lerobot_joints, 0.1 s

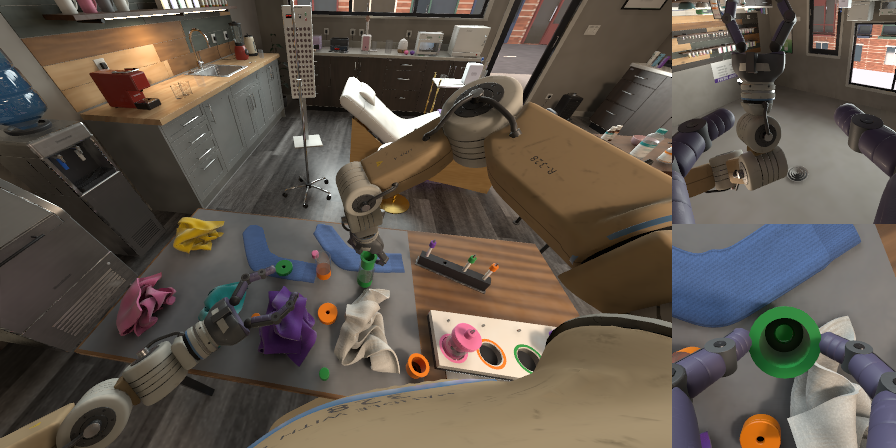R joints 99 16 -128 98 -67 -8 -41, 407 -252 983, 17 -27 -95, -86 -52 0, 43, tips 0 -29 146, 0 30 146. L joints 39 40 -89 107 14 8 -47, 350 4 1081, 36 -93 0, 93 36 0, 69, tips 0 43 146, 0 -42 147. Torso joints 641. Base. Head -22 46. Camera 79 -10 1514, 65 -27 -71, -38 -93 1
{"right_j1.pos": 99.2, "right_j2.pos": 16.1, "right_j3.pos": -127.5, "right_j4.pos": 97.7, "right_j5.pos": -67.5, "right_j6.pos": -7.8, "right_j7.pos": -40.7, "right_grip.pos": 34, "right_thumb_x.pos": 0.0, "right_thumb_y.pos": -29.4, "right_thumb_z.pos": 145.9, "right_index_x.pos": 0.0, "right_index_y.pos": 30.2, "right_index_z.pos": 146.3, "left_j1.pos": 38.9, "left_j2.pos": 39.8, "left_j3.pos": -88.7, "left_j4.pos": 107.5, "left_j5.pos": 14.5, "left_j6.pos": 7.8, "left_j7.pos": -46.7, "left_grip.pos": 54, "left_thumb_x.pos": 0.0, "left_thumb_y.pos": 42.8, "left_thumb_z.pos": 145.7, "left_index_x.pos": 0.0, "left_index_y.pos": -42.5, "left_index_z.pos": 146.6, "t1.pos": 641.1, "forward.pos": 0.0, "left.pos": 0.0, "turn_left.pos": 0.0, "pan.pos": -22.1, "tilt.pos": 45.9}

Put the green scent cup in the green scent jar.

{"right_j1.pos": 95.9, "right_j2.pos": 15.3, "right_j3.pos": -128.7, "right_j4.pos": 95.0, "right_j5.pos": -65.4, "right_j6.pos": -9.9, "right_j7.pos": -41.8, "right_grip.pos": 22, "right_thumb_x.pos": 0.0, "right_thumb_y.pos": -14.2, "right_thumb_z.pos": 141.8, "right_index_x.pos": 0.0, "right_index_y.pos": 6.3, "right_index_z.pos": 139.4, "left_j1.pos": 38.9, "left_j2.pos": 39.7, "left_j3.pos": -88.7, "left_j4.pos": 107.4, "left_j5.pos": 14.5, "left_j6.pos": 7.7, "left_j7.pos": -46.7, "left_grip.pos": 55, "left_thumb_x.pos": 0.0, "left_thumb_y.pos": 43.1, "left_thumb_z.pos": 145.7, "left_index_x.pos": 0.0, "left_index_y.pos": -43.1, "left_index_z.pos": 146.5, "t1.pos": 641.0, "forward.pos": 0.2, "left.pos": 0.0, "turn_left.pos": 0.0, "pan.pos": -22.0, "tilt.pos": 45.9}
